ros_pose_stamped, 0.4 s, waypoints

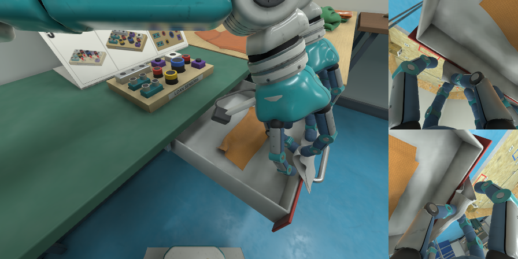R 410 -253 790, -39 -41 -82, -68 -47 56, 0, tips 0 -2 120, 50 0 123, 0 10 121, -98 0 107. L 296 -165 794, -31 -48 -82, 63 54 -56, 0, tips 0 5 120, 40 0 123, 0 -6 120, -35 0 123. Base. Head 0 46. Camera 158 0 982, 70 0 -72, 0 -100 0
right_pose: {position: {x: 0.4099, y: -0.2528, z: 0.7897}, orientation: {x: 0.854, y: -0.428, z: -0.085, w: 0.285}}
right_gripper: {position: 0.0000}
right_thumb: {thumb_x: 0.0000, thumb_y: -0.0021, thumb_z: 0.1195}
right_index: {index_x: 0.0495, index_y: 0.0000, index_z: 0.1231}
right_middle: {middle_x: 0.0000, middle_y: 0.0104, middle_z: 0.1214}
right_ring: {ring_x: -0.0980, ring_y: 0.0000, ring_z: 0.1067}
left_pose: {position: {x: 0.2964, y: -0.1651, z: 0.7937}, orientation: {x: -0.379, y: -0.875, z: 0.297, w: 0.049}}
left_gripper: {position: 0.0000}
left_thumb: {thumb_x: 0.0000, thumb_y: 0.0048, thumb_z: 0.1201}
left_index: {index_x: 0.0397, index_y: 0.0000, index_z: 0.1229}
left_middle: {middle_x: 0.0000, middle_y: -0.0059, middle_z: 0.1200}
left_ring: {ring_x: -0.0350, ring_y: 0.0000, ring_z: 0.1230}
base: {forward: 0.0000, left: 0.0000, turn_left: 0.000}
head: {pan: 0.000, tilt: 0.801}

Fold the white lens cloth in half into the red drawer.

right_pose: {position: {x: 0.4293, y: -0.2292, z: 0.7721}, orientation: {x: 0.855, y: -0.430, z: -0.083, w: 0.279}}
right_thumb: {thumb_x: 0.0000, thumb_y: 0.0046, thumb_z: 0.1151}
right_index: {index_x: 0.0494, index_y: 0.0000, index_z: 0.1232}
right_middle: {middle_x: 0.0000, middle_y: -0.0005, middle_z: 0.1153}
right_ring: {ring_x: -0.0981, ring_y: 0.0000, ring_z: 0.1067}
left_pose: {position: {x: 0.3150, y: -0.1412, z: 0.7764}, orientation: {x: -0.379, y: -0.877, z: 0.290, w: 0.049}}
left_thumb: {thumb_x: 0.0000, thumb_y: -0.0130, thumb_z: 0.1072}
left_index: {index_x: 0.0405, index_y: 0.0000, index_z: 0.1230}
left_middle: {middle_x: 0.0000, middle_y: 0.0203, middle_z: 0.0984}
left_ring: {ring_x: -0.0355, ring_y: 0.0000, ring_z: 0.1233}
head: {pan: -0.002, tilt: 0.801}
